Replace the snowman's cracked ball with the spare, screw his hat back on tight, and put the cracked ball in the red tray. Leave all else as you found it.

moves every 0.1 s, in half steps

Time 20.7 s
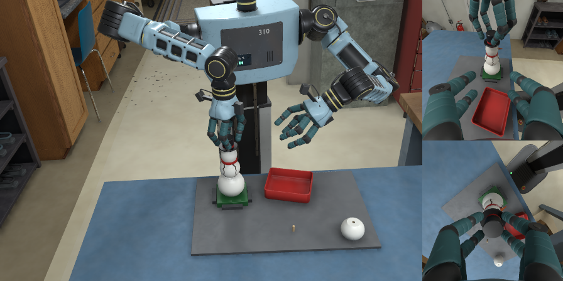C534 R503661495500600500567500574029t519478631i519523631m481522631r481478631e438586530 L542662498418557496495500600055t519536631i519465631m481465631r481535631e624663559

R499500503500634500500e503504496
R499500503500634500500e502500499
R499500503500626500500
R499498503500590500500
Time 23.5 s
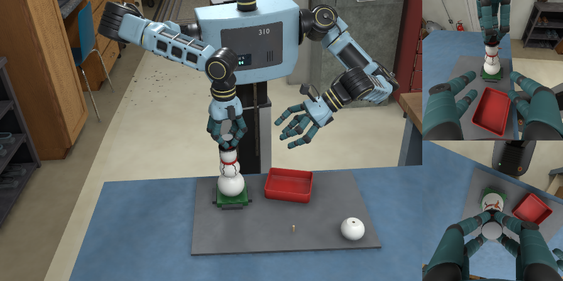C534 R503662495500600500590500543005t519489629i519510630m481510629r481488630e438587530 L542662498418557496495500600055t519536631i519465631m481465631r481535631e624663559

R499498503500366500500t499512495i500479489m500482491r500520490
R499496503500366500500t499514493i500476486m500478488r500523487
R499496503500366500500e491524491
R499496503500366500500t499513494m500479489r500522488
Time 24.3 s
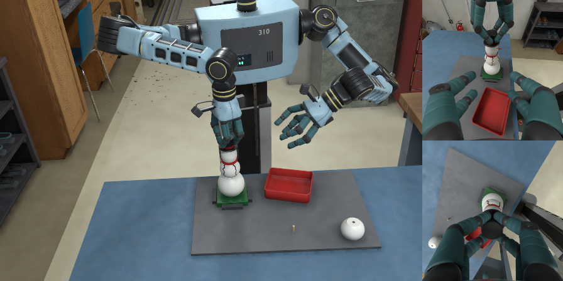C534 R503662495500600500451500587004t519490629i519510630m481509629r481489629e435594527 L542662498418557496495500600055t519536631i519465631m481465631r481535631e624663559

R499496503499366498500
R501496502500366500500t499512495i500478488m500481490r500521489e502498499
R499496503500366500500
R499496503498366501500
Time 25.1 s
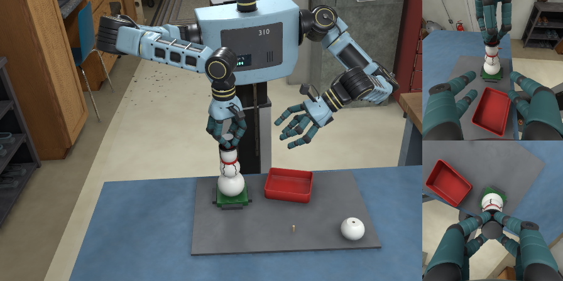C534 R503662495500600500416500446004t519490629i519510630m481509629r481489629e434594527 L542662498418557496495500600055t519536631i519465631m481465631r481535631e624663559

R501498502500366500500t499510495
R501496502500366500500i501480489
R499496503500366500500r501518491
R499496503500366500500e502500499
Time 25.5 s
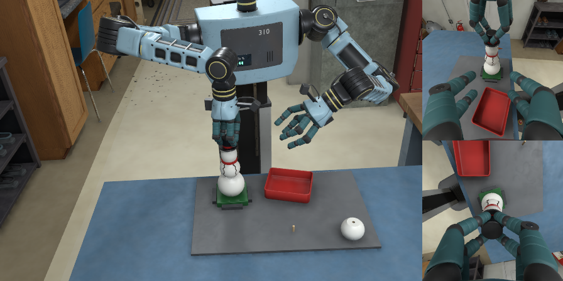C534 R503662495500600500482500402004t519490629i519510630m481509629r481489629e434594527 L542662498418557496495500600055t519536631i519465631m481465631r481535631e624663559

R499496503500366500500t499511495i501479489m501482491r501520490
R500496504500366500500i501478488m501482490r501520489
R500496504500364500500
R499496503500372500500e504500498
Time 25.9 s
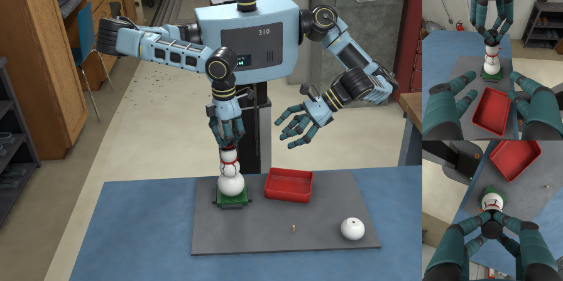C534 R503662495500600500559500419004t519490629i519510630m481509629r481489629e434595527 L542662498418557496495500600055t519536631i519465631m481465631r481535631e624663559

R499498503500410500500
hold
R502496504500486500500
R501496502t499507498i501486493m501489495r501513494
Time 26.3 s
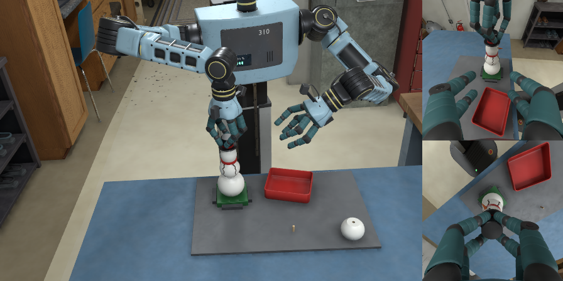C534 R503662495500600500580500440004t519490629i519510630m481509629r481489629e434595527 L542662498418557496495500600055t519536631i519465631m481465631r481535631e624663559

Ri501486493m501489495r501513494
Rt499507497i501486493m501489495r501513494
Ri501486493m501489495r501513494
Rt499506497i501487493m501490495r501512494
R499496503i501487494m501490496r501512495
hold
Rt499507497i501485493m501489495r501514494
Rt499508497i501485492m501488494r501514493
Ri501485492m501488494r501514493
Ri501485493m501488495r501514494
Ri501485493m501488495r501514494
Rt499504498i501492496m501494497r501507497
Rt500500499i500500499m500500499r500500499
Rt500498500i500502500m500502500r500498500
R500494504t500496500i500504500m500504500r500496500
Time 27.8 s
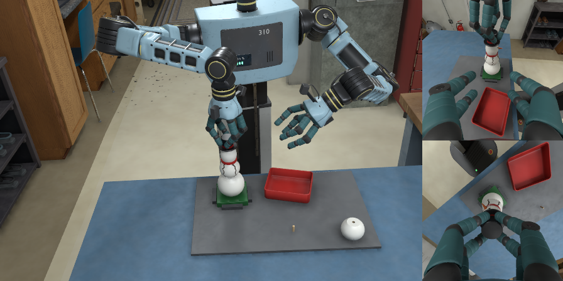C534 R503662495500600500580500440008t519488629i519512630m481511630r481487630e434595527 L542662498418557496495500600055t519536631i519465631m481465631r481535631e624663559

Rt500492501i500509501m500509501r500492501
R499496503t499490502i500511501m500511501r500491501
Ri500510501m500510501r500494501
Rt499497501i500505501m500505501
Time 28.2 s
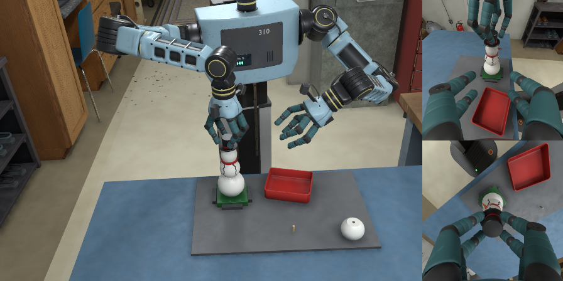C534 R503661495500600500580500440027t519478631i519521631m481521631r481479631e434594527 L542662498418557496495500600055t519536631i519465631m481465631r481535631e624663559

R501500502500524500500i500501500m500501500
R501500502500568500500i500499500
R501498502500608500500m500499500
R499498503500628500500e509482504
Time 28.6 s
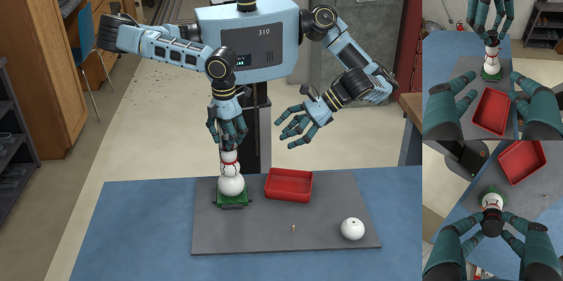C534 R503661495500600500557500418029t518478631i519523631m481523631r481478631e435592528 L542662498418557496495500600055t519536631i519465631m481465631r481535631e624663559

R500498504500634500500
R499500503500634500500
R499500503500634500500e513478507
R499498503498634501500
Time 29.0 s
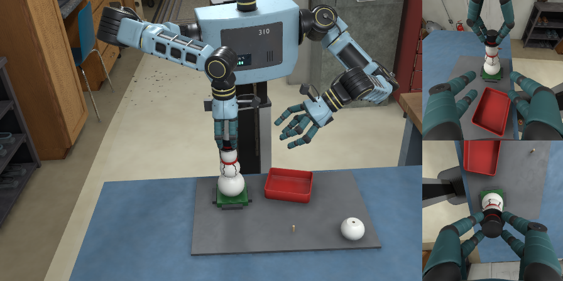C534 R503661495500600500479500402028t518478631i519522631m481522631r481478631e436589529 L542662498418557496495500600055t519536631i519465631m481465631r481535631e624663559

R501498502498634501500
R499498503498636501500e507492501
R499498503500636500500
R499500503500636500500e501504497
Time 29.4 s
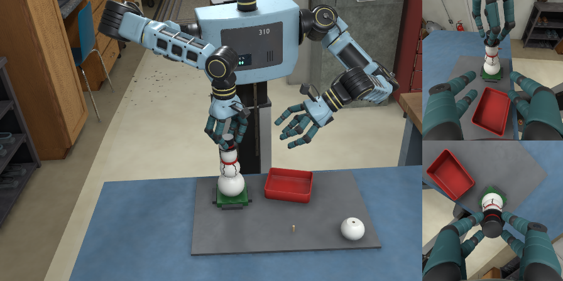C534 R503661495500600500414500449028t518478631i519522631m481522631r481478631e438586530 L543662498418557496495500600055t519536631i519465631m481465631r481535631e624663559

R499498503500634500500e501502497
R499500503500634500500e498506496
R501498502500634500500e498506496
R501500502498634501500
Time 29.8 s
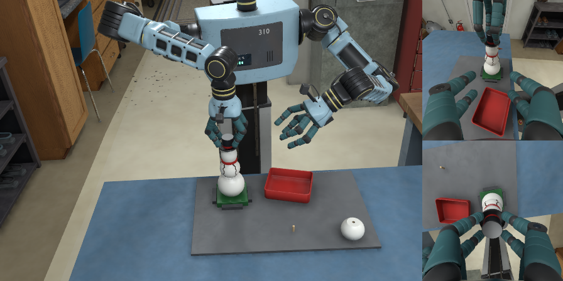C534 R503661495500600500404500527028t518478631i519522631m481522631r481478631e438586530 L542662498418557496495500600055t519536631i519465631m481465631r481535631e624663559

R501498502498634501500e501502497
R499498503498636501500
R499500503500636500500e498508496
R499500503500636500500e502502499
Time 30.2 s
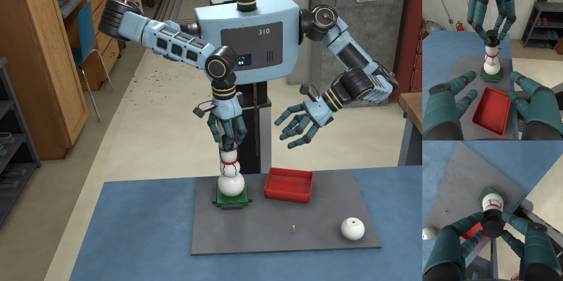C534 R503661495500600500455500589028t518478631i519522631m481522631r481478631e438585530 L542662498418557496495500600055t519536631i519465631m481465631r481535631e624663559

R499500503500634500500e501504497
R501498502500634500500e501500497
R501498502500634500500e501502497
R499498503500634500500e500506496
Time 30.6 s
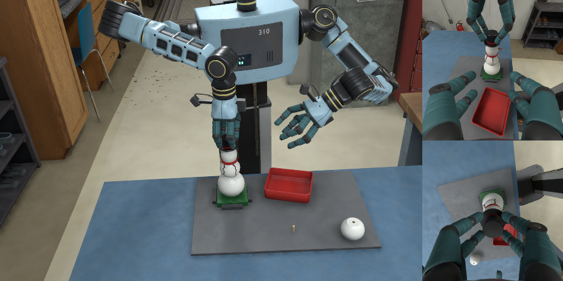C534 R503661495500600500534500594028t518478631i519522631m481522631r481478631e438586530 L542662498418557496495500600055t519536631i519465631m481465631r481535631e624663559

R499500503500636500500e502500499
R499500503500636500500e501504497
R499500503500636500500
R501498502500634500500e508488502
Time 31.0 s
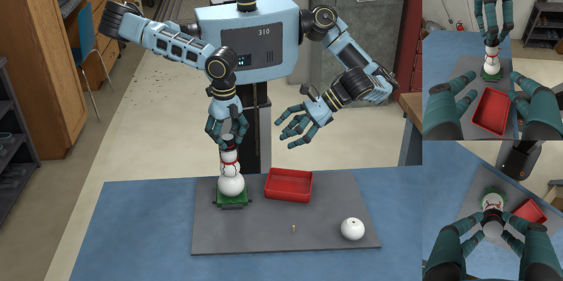C534 R503661495500600500592500539028t518478631i519522631m481522631r481478631e438586530 L542662498418557496495500600055t519536631i519465631m481465631r481535631e624663559

R501498502500610500500
R499498503500566500500
hold
hold
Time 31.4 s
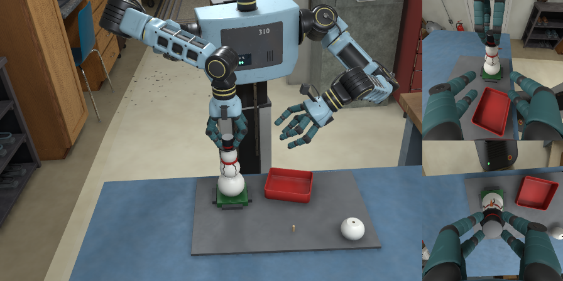C534 R503661495500600500600500491028t518478631i519522631m481522631r481478631e439583531 L542662498418557496495500600055t519536631i519465631m481465631r481535631e624663559

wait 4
R501500502
hold
hold
R499500503t500505500i500495500m500490500r500510500
hold
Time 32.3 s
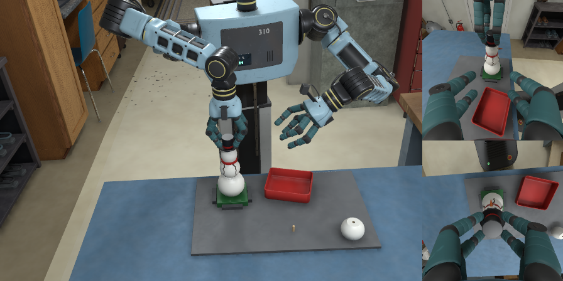C534 R503661495500600500600500491027t518479631i519522631m481521631r481479631e439583531 L542662498418557496495500600055t519536631i519465631m481465631r481535631e624663559

Rt500505500i500495500m500495500r500505500
Rt500505500i500495500m500496500r500504500
Rt500505500i500495500
Rt500503499i500496499m500496499r500504499
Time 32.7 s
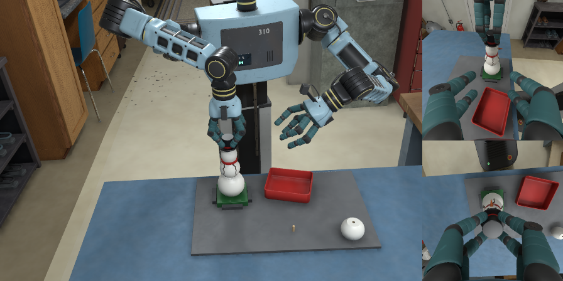C534 R503661495500600500600500491015t518485631i519516631m481514631r481486631e439583531 L542662498418557496495500600055t519536631i519465631m481465631r481535631e624663559

Rt500510495i500484493m500483492r500517492
Rt500517491i500474486m500473485r500527485
R499498503500476500500
R499498503500434500500t500516493i500475487m500480490r500519490e492518493
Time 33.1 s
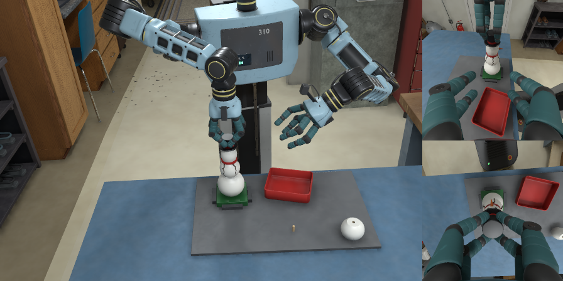C534 R503662495500600500600500494009t519488630i519513630m481507629r481493628e439584531 L542662498418557496495500600055t519536631i519465631m481465631r481535631e624663559

R499496503500394500500
R499496503499372498500m500482490
R499498503499366498500t499515493m500483490e487526489
R502498504500366500500t499514494i500476488m500484491r500517491
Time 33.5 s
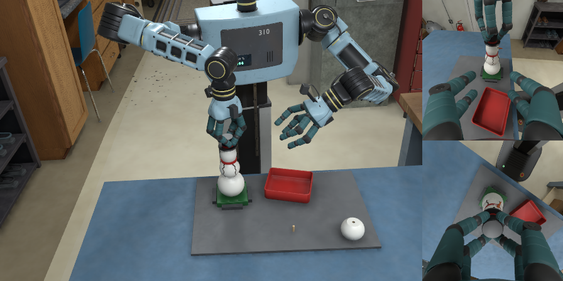C534 R503661495500600500580500559009t520488630i519513630m481506629r481493629e437588530 L542662498418557496495500600055t519536631i519465631m481465631r481535631e624663559

R502498504498366501500t499513494i500477489m500485492r500516492e491528487
R501498502498366501500i500478489m500486492r500515492
R499498503500366500500m500486493r500515493
R499496503500366500500t498512495i500479490m500487494r500514493e493522492
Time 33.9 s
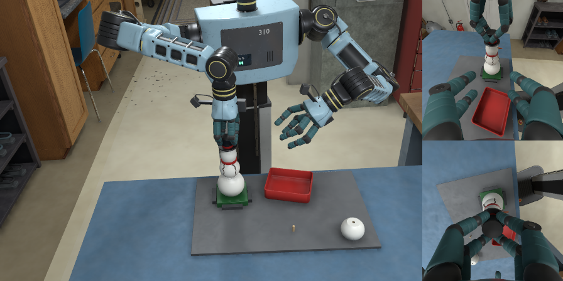C534 R503661495500600500512500599009t520488630i519513630m481506629r481493629e435592528 L542662498418557496495500600055t519536631i519465631m481465631r481535631e624663559

R499498503500364500500
R499498503500364500500e498506496
R499498503500366500500t499512495i501479490r501513494
R499498503500366500500i501480490m501488494r501512494
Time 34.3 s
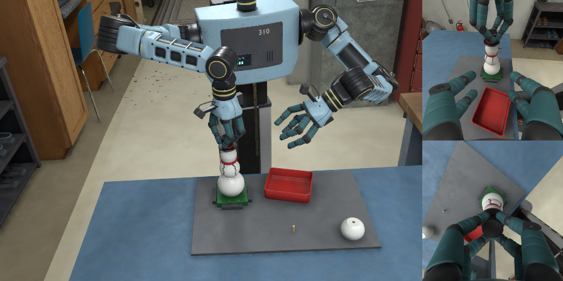C534 R503661495500600500436500577010t519488630i519513630m481507629r481493629e435593527 L542662498418557496495500600055t519536631i519465631m481465631r481535631e624663559

R499498503500366500500t499511495m501488494r501512494
R498498501500366500500i501481491m501489495r501512495e500502500
R498498501499366498500
R499498503499364498500e501496502
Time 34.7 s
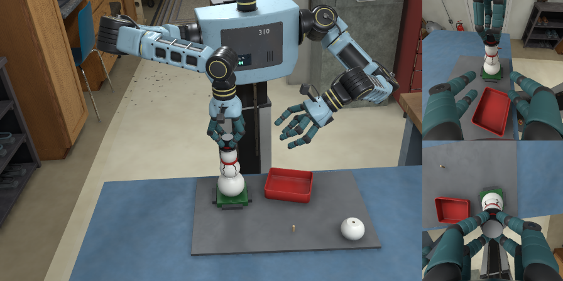C534 R503661495500600500400500506010t519488630i519513630m481507629r481493629e435594527 L542662498418557496495500600055t519536631i519465631m481465631r481535631e624663559

R499498503500364500500i501481491m501489495r501511495
R499498503500364500500i501481491m501489495r501511495
R501498502500366500500t499510496i501482491m501490495r501510495e502498499
R501498502499366498500i501482491m501490495r501510495
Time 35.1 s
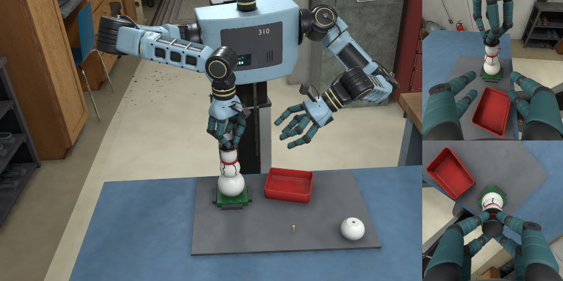C534 R503661495500600500428500431010t519488630i519513630m481507629r481493629e434594527 L542662498418557496495500600055t519536631i519465631m481465631r481535631e624663559

R501498502500366500500i501482491m501490495r501510495
R501498502500366500500i501482492m501490496r501510496e502500499
R501498502500366500500i501482492m501491496r501510496
R501498502500364500500i501482492m501491496r501510496
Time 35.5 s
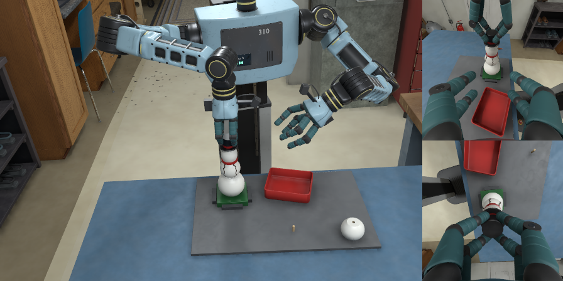C534 R503661495500600500501500400010t519487630i519513630m481507630r481493630e435594527 L542662498418557496495500600055t519536631i519465631m481465631r481535631e624663559

R501498502500364500500i501482492m501491496r501509496
R499498503500366500500i501483492m501491496r501509496
R499494503500390500500t499509496i501483492m502492496r502509496
R499488503500434500500i502483492m502492496r502508496
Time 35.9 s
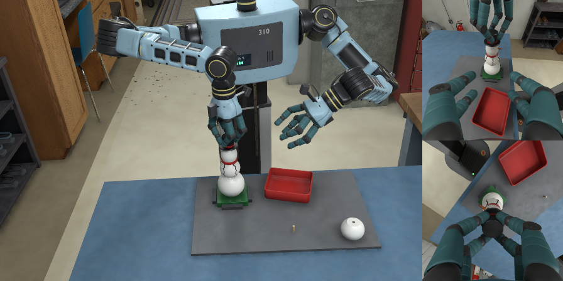C534 R503661495500600500571500430010t519487630i519513630m481507630r481493630e434595527 L542662498418557496495500600055t519536631i519465631m481465631r481535631e624663559

R502486504500472500500i502483492m502492496r502508496
Ri502483492m502492496r502508496
Rt499510496i502482492m502491496r502510496
Rt498512495i502481491m502490495r502510495
R499498503i502481491m502490495r502511495
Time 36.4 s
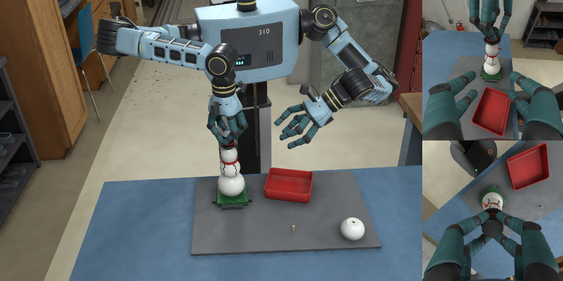C534 R503659495500600500580500439010t519487630i519513630m481507629r481493629e434595527 L542662498418557496495500600055t519536631i519465631m481465631r481535631e624663559

Rt499511496i502481491m502490495r502510495
R499490503500502500500i502481490m502490495r502510495 L492500502t500497500i500504500m500504500r500496500
R501474502500504500500i502481490m502490495r502510495 L473500501499498498500t500492499i500513498m500513498r500487498
R490458499500512500500i502481491m502490496r502510496e495494507 L448502501t500496499i500506499m500506499r500494499
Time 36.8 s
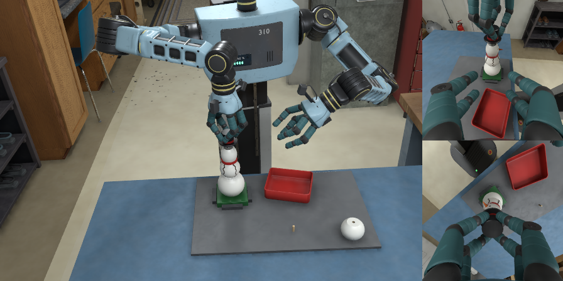C534 R503657495500600500579500438010t519487630i519513630m481507629r481493629e434595527 L540662498418558495494500600044t519531631i519471630m481471630r481529630e624663558

R472450490500520500500i502482492m502491496r502509496e484496513 L422504499500498496500t500501500i500498500m500498500r500502500
R447458481500530500500i502482492m502491496r502509496 L403508498500498496500t500503501i500494501m500494501r500506501
R424476473500536500500t498510496i502483492m502492496r502509496 L387510497501498493500
R408490468500540500500i502483492m502492496r502508496 L384512496
